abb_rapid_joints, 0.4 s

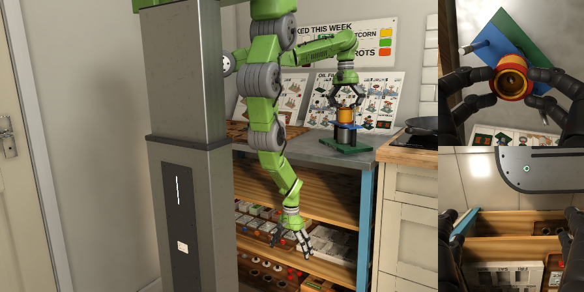R joints -8 -39 40 45 14 -54 -68, 211 -181 514, 0 0 -100, 0 100 0, 126, tips 18 -74 147, 18 74 147, -18 74 147, -18 -74 147. L joints -47 58 28 15 52 -128 9, 487 -269 1014, -8 -6 -100, -9 99 -5, 35, tips 19 24 130, 18 -26 130, -18 -24 130, -18 25 130. Torso joints 715. Base. Camera -861 -775 1247, 73 63 -25, 64 -76 -6
T_ROB_R: MoveAbsJ [-7.6,-38.7,40.3,44.6,14.2,-54.0,-68.0], vmax, fine, tool0;
T_ROB_R: g_MoveTo 126.1;
T_ROB_R: Set_thumb [18.4,-73.9,146.7];
T_ROB_R: Set_index [18.4,73.7,146.7];
T_ROB_R: Set_middle [-18.4,73.7,146.7];
T_ROB_R: Set_ring [-18.4,-73.7,146.7];
T_ROB_L: MoveAbsJ [-46.6,58.3,28.3,15.1,51.5,-127.9,8.8], vmax, fine, tool0;
T_ROB_L: g_MoveTo 34.6;
T_ROB_L: Set_thumb [18.5,24.2,130.4];
T_ROB_L: Set_index [18.4,-26.4,130.0];
T_ROB_L: Set_middle [-18.4,-24.5,130.3];
T_ROB_L: Set_ring [-18.4,24.6,130.3];
Set_torso [714.6];
Set_base [0.0,0.0,0.0];

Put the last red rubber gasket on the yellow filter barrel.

T_ROB_R: Set_index [18.4,73.6,146.7];
T_ROB_L: g_MoveTo 42.7;
T_ROB_L: Set_thumb [18.5,30.3,131.4];
T_ROB_L: Set_index [18.4,-30.3,131.0];
T_ROB_L: Set_middle [-18.4,-30.4,131.3];
T_ROB_L: Set_ring [-18.4,29.7,131.3];
Set_base [0.1,0.0,0.0];
